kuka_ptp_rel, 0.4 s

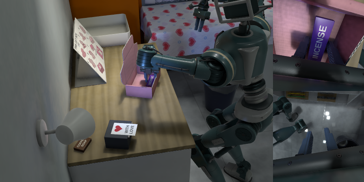R joints 120 69 -111 106 -63 83 -31, 424 -291 181, 2 33 -94, 91 -40 -11, 30. L joints 103 31 -120 95 -79 66 -8, 478 147 17, -1 -2 -100, -91 -41 2, 45. Torso joints 276. Base. Camera -471 1342 1102, 53 -59 -60, -77 -63 -7

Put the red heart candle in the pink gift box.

R: PTP_REL {A1 0.04, A2 0.08, A3 0.01, A4 0.09, A5 -0.02, A6 0.01, A7 0.02}
L: PTP_REL {A1 1.62, A2 0.55, A3 0.80, A4 0.77, A5 1.06, A6 1.60, A7 -0.05}
